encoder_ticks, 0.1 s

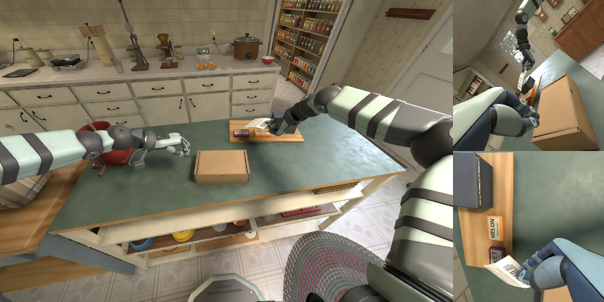R joints 130 38 45 79 37 -29 107, 657 -228 170, 76 58 -31, -25 -18 -95, 0, tips 12 34 104, 14 42 105, 5 38 53, -8 36 47. L joints 139 39 24 103 -15 -27 -66, 524 110 151, 9 -37 -92, -41 83 -37, 0, tips 12 -37 104, 18 -44 105, 3 -43 105, -10 -42 102. Torso joints 670. Base. Camera 136 -7 545, 70 -6 -71, -8 -100 0
3526,2480,2562,2950,2474,1713,3267,0,12,34,104,14,42,105,5,38,53,-8,36,47,3632,2493,2322,3220,1880,1737,1297,0,12,-37,104,18,-44,105,3,-43,105,-10,-42,102,670,0,0,2048

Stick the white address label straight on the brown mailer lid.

3532,2463,2564,2982,2457,1638,3194,0,12,41,102,15,34,102,5,38,53,-8,37,47,3604,2473,2336,3206,1874,1757,1305,0,13,-42,102,17,-40,104,3,-43,105,-10,-42,102,670,0,0,2048
